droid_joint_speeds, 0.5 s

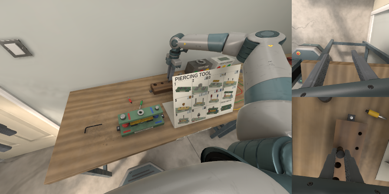R joints 102 50 -110 87 -81 81 -55, 659 -378 944, 0 0 -100, -100 0 0, 21. L joints -29 98 32 124 97 -88 -40, 422 481 991, 0 0 -100, 98 21 0, 60. Torso joints 687. Base. Head -17 48. Camera 130 -22 1410, 63 -20 -75, -30 -96 0

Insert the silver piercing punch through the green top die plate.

[0.27, -0.01, 0.02, 0.03, 0.16, 0.24, 0.03, 1.00, 0.00, 0.00, 0.00, 0.00, 0.00, 0.00, 0.00, 0.53, -0.001, 0.000, 0.000, 0.000, 0.00, 0.00]
